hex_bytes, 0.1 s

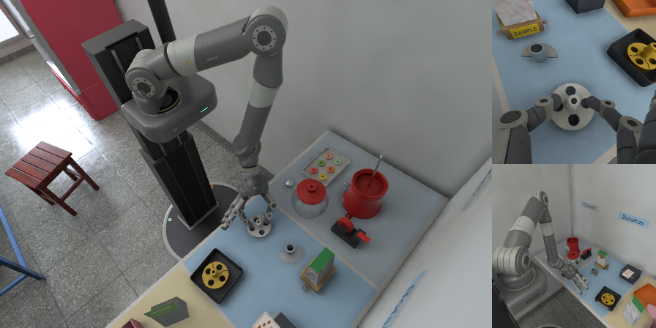R -48 963 474, 9 74 -67, -98 -7 -20, 41, tips 0 -33 176, 30 125 157, 0 31 178, -30 124 157. Base. Camera 1012, -8 79 61, 100 10 0

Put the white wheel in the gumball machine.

800800800800800800DD68008338008008008008007DA800800800800800800800
